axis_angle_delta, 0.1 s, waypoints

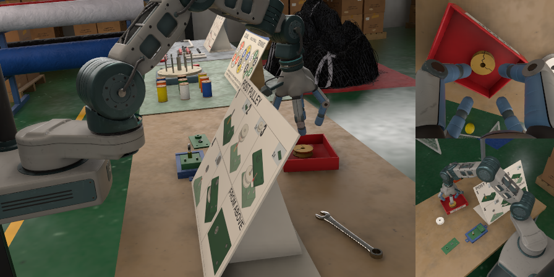R 702 49 96, 20 4 -98, 47 87 13, 66, tips 0 -43 158, 43 0 157, 0 43 157, -43 0 158. Base. Camera 175 -928 471, 24 91 -35, 96 -28 -8

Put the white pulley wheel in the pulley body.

position: -1.2 4.5 1.8; rotation: -0.07 -0.44 0.89 19.8; gripper: 6.6; thumb: 0.0 0.0 0.0; index: -0.1 0.0 0.0; middle: 0.0 0.0 0.0; ring: 0.0 0.0 0.0
base: 0.0 0.0 0.0
